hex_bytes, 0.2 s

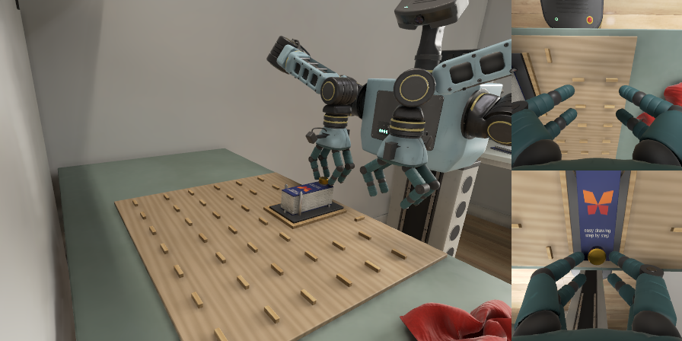R 204 264 779, 0 100 0, -57 0 82, 33, tips 19 -25 131, 19 25 131, -19 24 131, -19 -24 131. L 286 242 577, 0 100 0, 54 0 -84, 54, tips 19 35 118, 19 -35 118, -19 -35 118, -19 35 118. Base. Camera 357, 1 31 95, 100 -3 0

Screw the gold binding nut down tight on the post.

8148727F9801800279B44800800800800800800800800800800800800800800800800800800843800800800800800800800800800800800800800800800
